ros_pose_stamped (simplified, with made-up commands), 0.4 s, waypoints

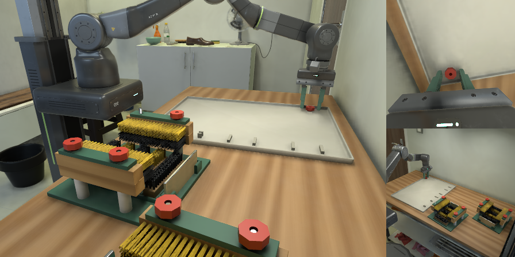R 794 150 24, 0 0 -100, -100 10 0, 41. Base. Camera 693 -799 301, -30 88 -38, 95 32 -1
pose: {position: {x: 0.7937, y: 0.1504, z: 0.0245}, orientation: {x: 0.671, y: -0.741, z: -0.001, w: 0.002}}
gripper: {position: 0.0413}
base: {forward: 0.0000, left: 0.0000, turn_left: 0.000}

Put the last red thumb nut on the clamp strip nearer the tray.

pose: {position: {x: 0.7940, y: 0.1502, z: 0.0197}, orientation: {x: 0.671, y: -0.741, z: -0.001, w: -0.002}}
gripper: {position: 0.0154}
